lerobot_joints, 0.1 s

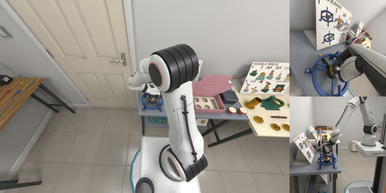R joints -31 27 117 -69 64 117, 543 119 97, 2 -5 -100, 42 -91 5, 12, tips 23 49 175, 33 77 177, 9 88 178, -15 60 80, -31 59 72. Torso joints 573. Base. Camera 15 161 829, 58 3 -81, 5 -100 0
{"j1.pos": -31.2, "j2.pos": 26.9, "j3.pos": 117.2, "j4.pos": -69.2, "j5.pos": 64.0, "j6.pos": 117.2, "grip.pos": 9, "thumb_x.pos": 23.2, "thumb_y.pos": 49.2, "thumb_z.pos": 175.5, "index_x.pos": 33.4, "index_y.pos": 76.9, "index_z.pos": 176.6, "middle_x.pos": 9.4, "middle_y.pos": 88.3, "middle_z.pos": 178.4, "ring_x.pos": -14.5, "ring_y.pos": 60.1, "ring_z.pos": 79.7, "little_x.pos": -31.3, "little_y.pos": 59.5, "little_z.pos": 72.3, "t1.pos": 572.8, "forward.pos": 0.0, "left.pos": 0.0, "turn_left.pos": 0.0}

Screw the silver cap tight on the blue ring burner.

{"j1.pos": -31.1, "j2.pos": 27.7, "j3.pos": 115.9, "j4.pos": -67.7, "j5.pos": 66.4, "j6.pos": 117.4, "grip.pos": 0, "thumb_x.pos": 24.7, "thumb_y.pos": 74.9, "thumb_z.pos": 166.4, "index_x.pos": 31.0, "index_y.pos": 67.8, "index_z.pos": 172.9, "middle_x.pos": 8.0, "middle_y.pos": 67.7, "middle_z.pos": 169.3, "ring_x.pos": -14.5, "ring_y.pos": 61.1, "ring_z.pos": 78.7, "little_x.pos": -30.3, "little_y.pos": 58.6, "little_z.pos": 72.7, "t1.pos": 572.8, "forward.pos": 0.0, "left.pos": 0.1, "turn_left.pos": 0.0}
